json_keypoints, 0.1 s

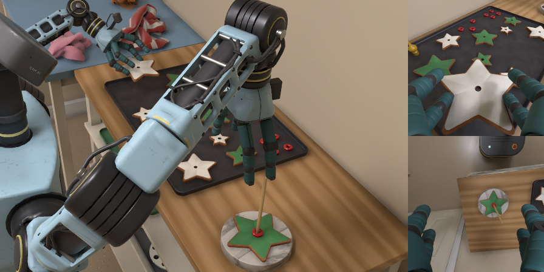R 398 -257 370, 0 0 -100, 0 100 0, 112, tips 19 -66 131, 19 66 131, -19 66 131, -19 -66 131. L 423 508 118, 62 -58 -53, -68 -74 0, 80, tips 19 48 131, 19 -48 131, -19 -40 131, -19 46 131. Base. Camera 73 -852 912, 31 73 -61, 93 -37 4
{"right": {"points": [398.7, -256.8, 489.9, 398.4, -322.6, 369.9, 398.3, -190.9, 369.9], "thumb": [18.6, -65.8, 131.2], "index": [18.6, 65.7, 131.2], "middle": [-18.6, 65.7, 131.2], "ring": [-18.6, -65.7, 131.2]}, "left": {"points": [348.6, 576.7, 182.3, 389.2, 470.8, 118.7, 457.1, 544.5, 118.2], "thumb": [18.6, 48.2, 131.0], "index": [18.6, -48.2, 131.3], "middle": [-18.6, -39.6, 131.3], "ring": [-18.6, 46.1, 130.9]}, "base": [0.0, 0.0, 0.000]}

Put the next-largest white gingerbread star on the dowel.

{"right": {"points": [398.7, -256.9, 489.9, 398.5, -322.6, 369.9, 398.4, -190.9, 370.0]}, "left": {"points": [350.3, 539.6, 236.8, 393.2, 434.5, 173.4, 459.9, 509.6, 173.5], "thumb": [18.6, 48.3, 131.0], "index": [18.6, -48.5, 131.5], "middle": [-18.6, -25.6, 130.3], "ring": [-18.6, 31.7, 130.9]}, "base": [0.0, -0.1, 0.000]}
